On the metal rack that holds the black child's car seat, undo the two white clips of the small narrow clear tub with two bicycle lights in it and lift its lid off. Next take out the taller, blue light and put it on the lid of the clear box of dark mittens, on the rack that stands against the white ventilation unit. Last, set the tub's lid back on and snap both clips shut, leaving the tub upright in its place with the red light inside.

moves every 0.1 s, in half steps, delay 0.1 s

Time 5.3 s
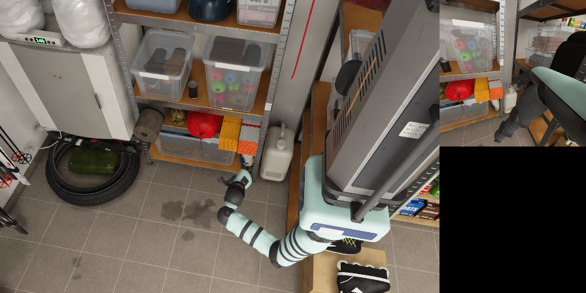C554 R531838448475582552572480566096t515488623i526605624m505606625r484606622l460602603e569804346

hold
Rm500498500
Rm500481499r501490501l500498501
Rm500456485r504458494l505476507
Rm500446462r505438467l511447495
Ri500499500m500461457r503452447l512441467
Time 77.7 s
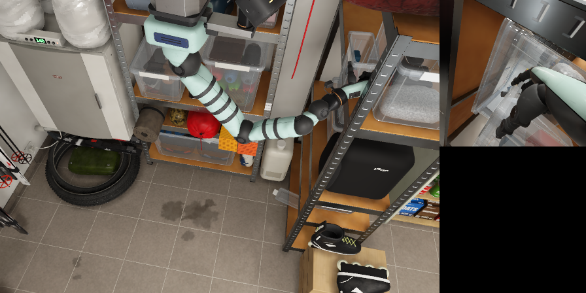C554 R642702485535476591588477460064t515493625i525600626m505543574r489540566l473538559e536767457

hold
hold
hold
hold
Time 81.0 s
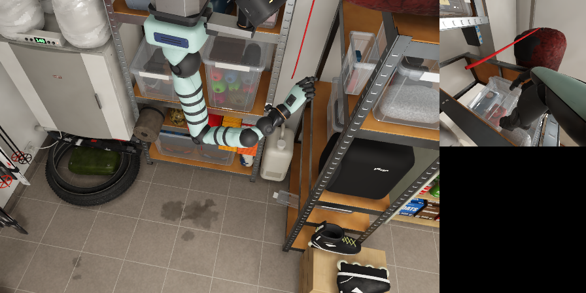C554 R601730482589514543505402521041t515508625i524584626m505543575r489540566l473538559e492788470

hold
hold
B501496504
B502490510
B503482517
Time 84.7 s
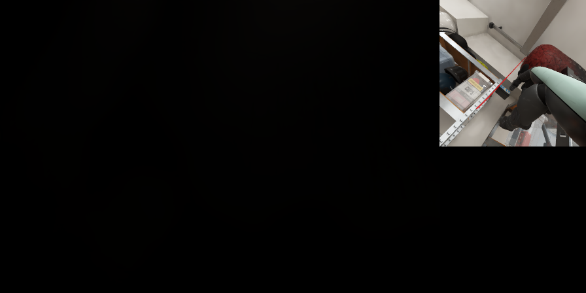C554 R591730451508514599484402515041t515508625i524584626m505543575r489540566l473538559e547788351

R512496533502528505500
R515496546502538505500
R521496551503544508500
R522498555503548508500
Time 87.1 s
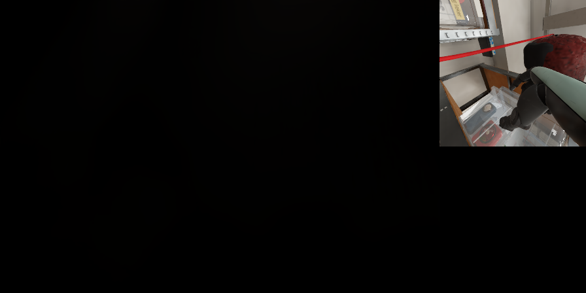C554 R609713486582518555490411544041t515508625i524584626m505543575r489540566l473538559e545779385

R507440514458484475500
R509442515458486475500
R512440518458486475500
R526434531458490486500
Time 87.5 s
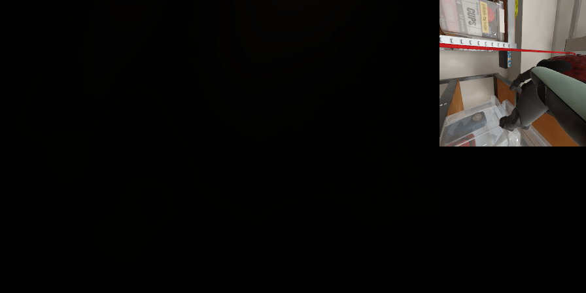C554 R610701490579520558468433567041t515508625i524584626m505543575r489540566l473538559e556772393

R542426544459496499500
R559422559464506517500
R573430567471514531500
R558452556477516532500
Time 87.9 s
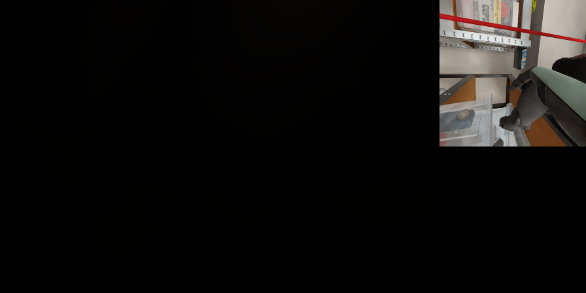C554 R621686500578538549471453583041t515508625i524584626m505543575r489540566l473538559e571750410

R541478535482516527500
R532496527483516523500
R531504524483516523500
R529516519481518524500
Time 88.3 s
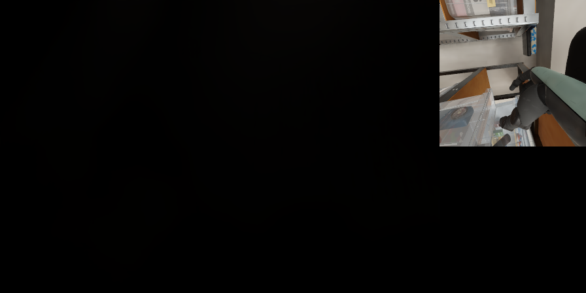C554 R630682508573560533490462592041t515508625i524584626m505543575r489540566l473538559e571726424

R529526515481518524500
R532534512482514525500
R538542508487510525500
R539544506491506525500
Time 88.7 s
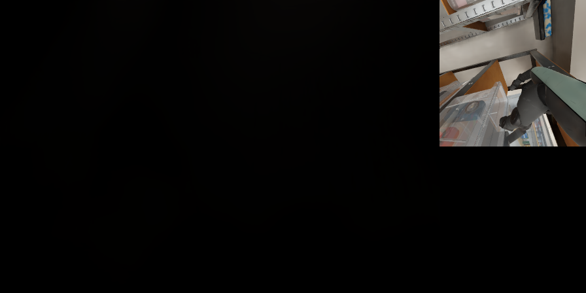C554 R637689510563576517506474596041t515508625i524584626m505543575r489540566l473538559e570708429

R534546506491506525500
R531548503489508526500
R525548502489508526500
R521544503490504522500
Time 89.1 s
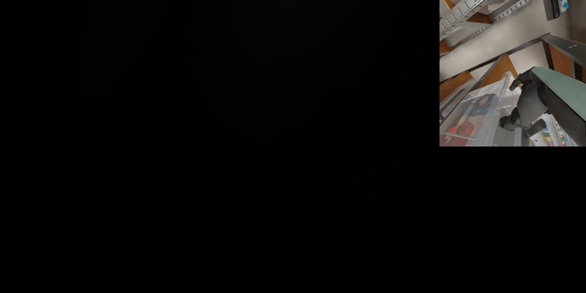C554 R644699511548588507515484598041t515508625i524584626m505543575r489540566l473538559e577702426

R517538505492502518500
R512532507495500515500
R505526509499498513500
R502522505500498509500
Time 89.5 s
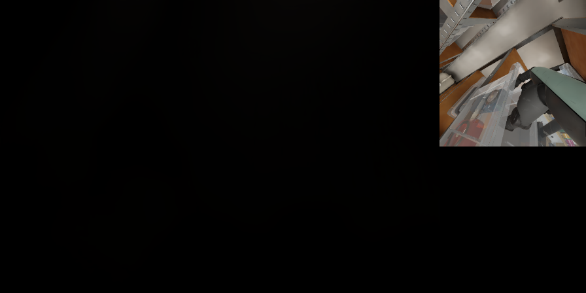C554 R647708512536593500518493598041t515508625i524584626m505543575r489540566l473538559e585695422

R500518504
hold
R500506500
Rt500500499
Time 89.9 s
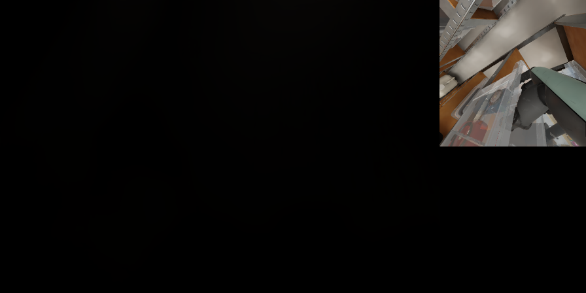C554 R647710512534594501518493598041t515508625i524584626m505543575r489540566l473538559e587694420

hold
Rt500499500i500498500
Rt500502500i499495500
Rt500506500i499491500
Rt500510500i499495500
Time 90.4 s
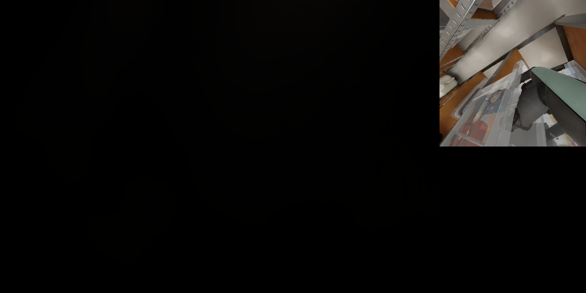C554 R647710512534594501518493598038t515509624i524581626m505543575r489540566l473538559e587694420

Rt500509500i499495500
Rt500502500i500499500
Rt501499500i500495499m500500499
Rt501503499i499490498m500500497r500501498l500500498
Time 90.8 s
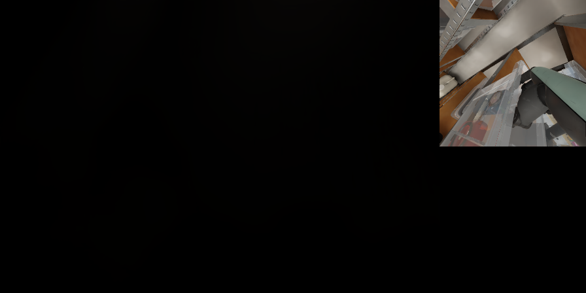C554 R647710512534594501518492598031t514515624i523578626m505543575r489540566l473538559e587694420

Rt501509499i499488498r500500497
Ri499491499m500500497r500500497l500500497
Rt501513499i499490499m500500497r500500497
Rt502512499m500500497r500500497l500500498
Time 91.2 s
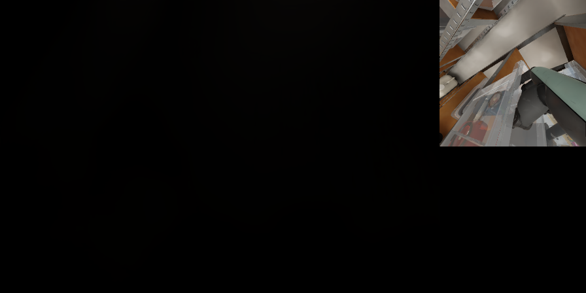C554 R647710512534594501518493598030t514514624i523574626m505544571r489540563l473538557e587694420

Rt502511499i499489498m500500497r500500497l500500498
Rm500500497r500500497l500500498
hold
R500502500t503513498i499487497m500500497r500501498l500501498
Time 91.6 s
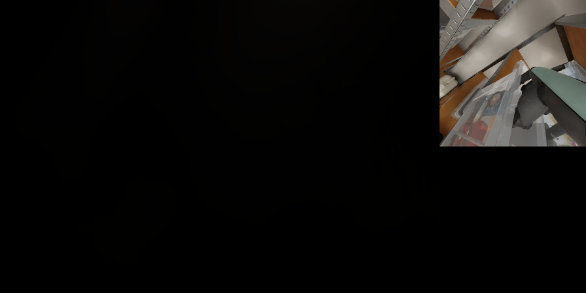C554 R647710512534594501518493598029t514515624i523575626m505544567r489540559l473538554e587694420

R500496500m500500497r500501498l500501498
R500486500502502496500l500501498
R497474497506506492500m500501498r500501499l500501498
R490468493509508489500
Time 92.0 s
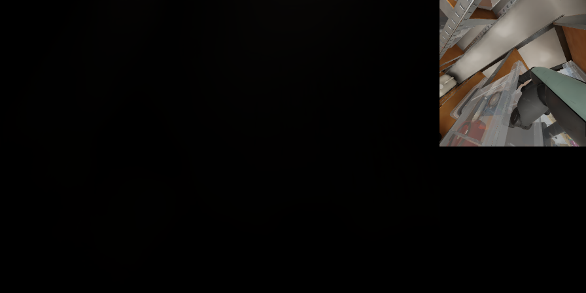C554 R647707512536593502520490598030t515515624i523574626m505544563r488541557l472539552e585696422

R490464489513508486500
R489456486520506485500r500501499
R489454484522502484500
R490454483522500484500
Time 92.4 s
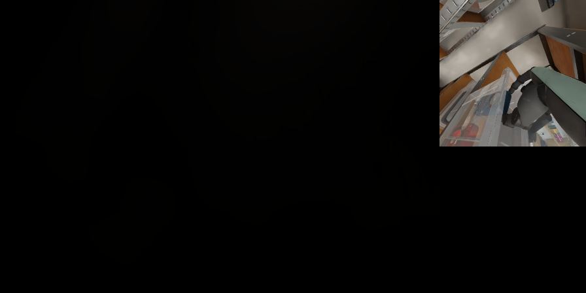C554 R645699510544589512522477595030t515515624i523574626m505545563r488543556l472540551e580704424

R486454481523498482500
R483458479525496478500
R484464482519494476500
R485470485515492471500
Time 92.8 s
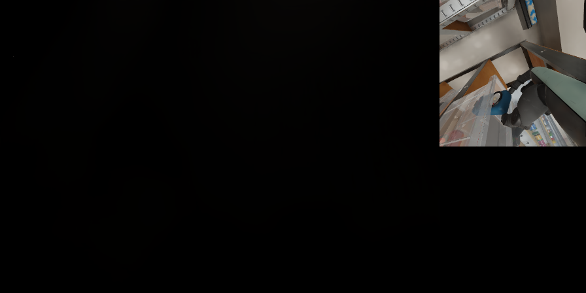C554 R642689506557578528515458589030t515515624i523574625m505545563r488543556l472540551e579717422

R486474487511490470500
R488480488507488468500
R484476491508490473500
R475474493510496478500
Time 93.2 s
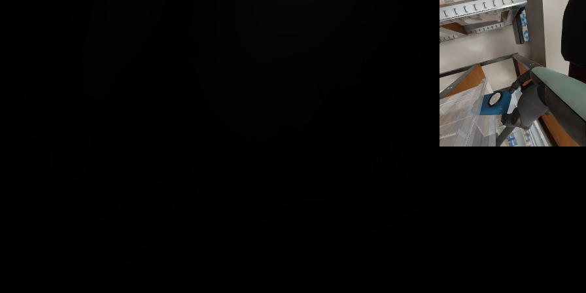C554 R639683504570561538497450586030t515515624i523574625m505545563r488543556l472540551e580728418

R469468495513500480500
R466468494511500479500
R468470493509500475500
R467472495507496470500
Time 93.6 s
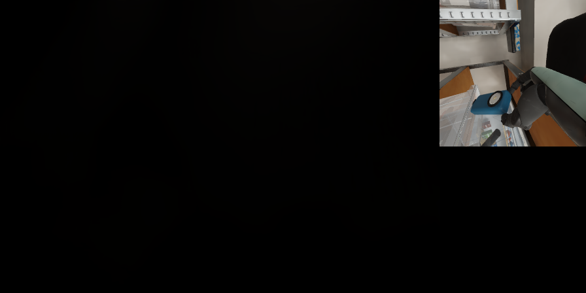C554 R633675503578545543487444582030t515515624i523574625m505545563r488543556l472540551e575733419

R466474492505494469500t501514499
R464474493503492473500
R473482497504494482500
R490494498
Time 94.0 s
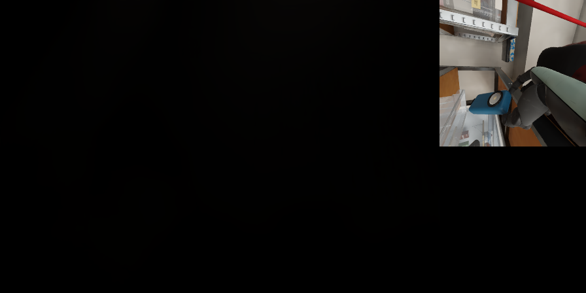C554 R626669501584526548472445579030t514515624i523574625m505545563r488543556l472540551e572738418

hold
hold
R477512483497498497500
R450524465496498494500
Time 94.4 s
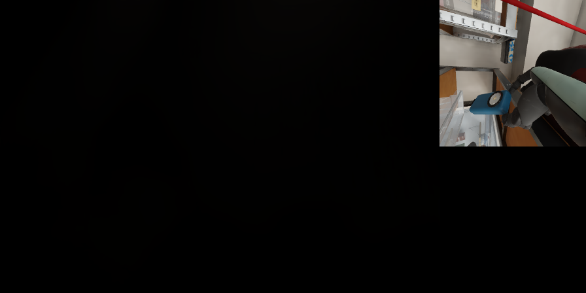C554 R625669501584525548471446579030t514515625i523574625m505545563r488543556l472540551e572739417

R436534457496500494500
R438538453495500496500
R447554451494500499500
R461570450495500502500
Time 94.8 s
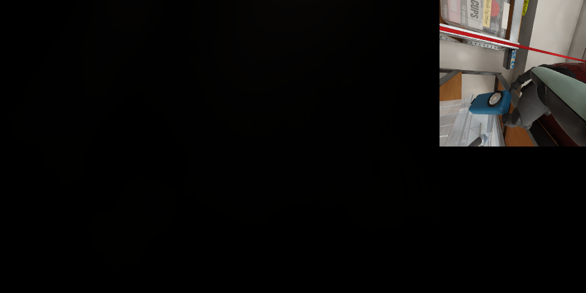C554 R610678489584523549468450580030t514515625i523574625m505545563r488543556l472540551e560752414

R476586450495498507500
R489596450495498511500
R499600452494498513500
R505602454496496514500
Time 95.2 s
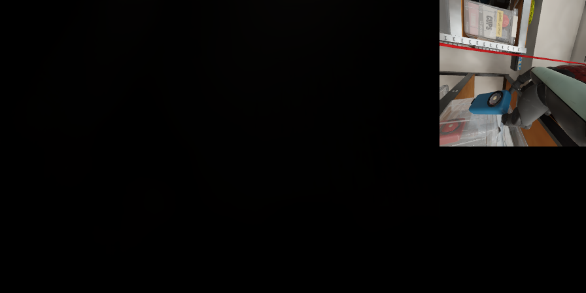C554 R606696480582529549469450581030t514515625i523574625m505545563r488543556l472540551e557763404

R507602455496496514500
R504606456495494515500
R502604460495494515500
R505606459495496515500
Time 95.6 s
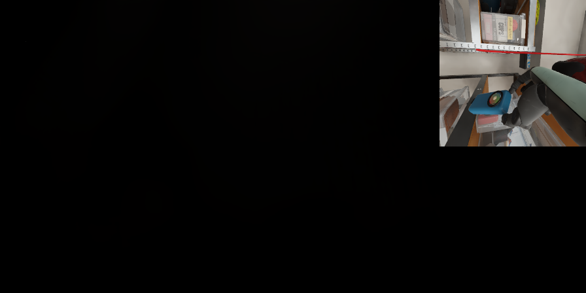C554 R607719470577539550472450582030t514515625i523574625m505545563r488543556l472540551e559777383

R503604458497496516500
R504602456496496514500
R506602457496496514500
R506602457495494515500t503514498i499488498
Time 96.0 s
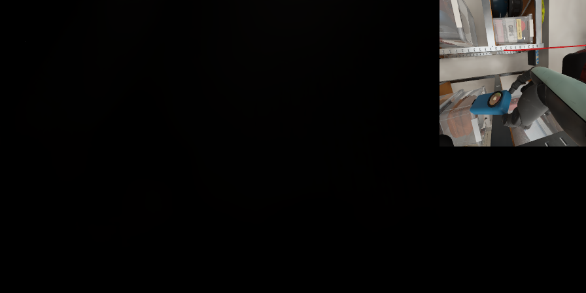C554 R608742460571548551475450583030t514515625i523574625m505545563r488543556l472540551e553785365

R506602457495494515500
R506600457496496514500
R504592460497498512500
R505574469498498510500
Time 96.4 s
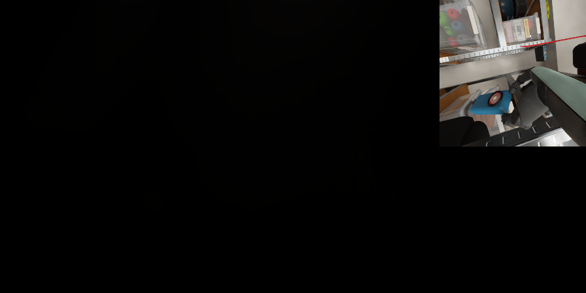C554 R609764451563557552478449583030t514515624i523575626m505545563r488543556l472540551e544789352

R503542484497498507500
R501514494
R502500501500500500500
hold
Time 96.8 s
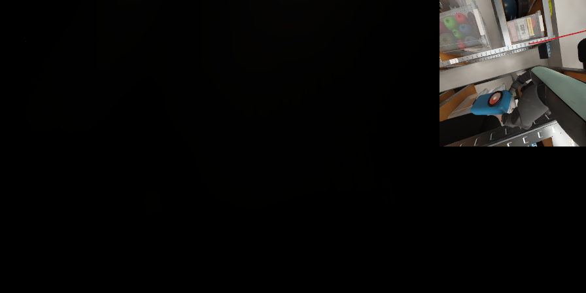C554 R609773447560561552479449584030t514515624i523575626m505545563r488543556l472540551e540789347

R500498500
hold
B503503504
B508507511
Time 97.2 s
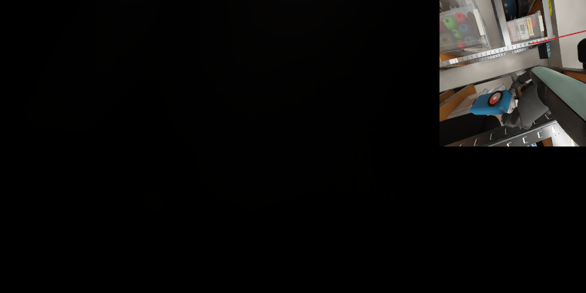C554 R609773448560561552478449584030t514515624i523575626m505545563r488543556l472540551e540789348

B514511519
B520516526
B526521533
B531525540
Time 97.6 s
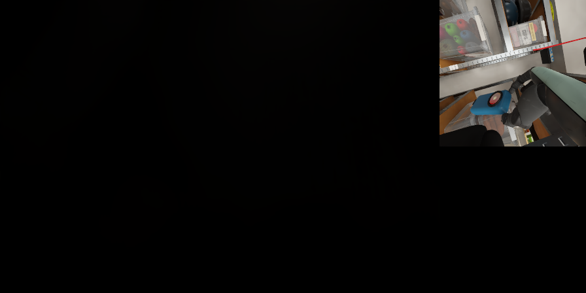C554 R603772461557560556473449582030t514515624i523575626m505545563r488543556l472540551e540789355

B535529547
B539533553
B543537558
B546540562
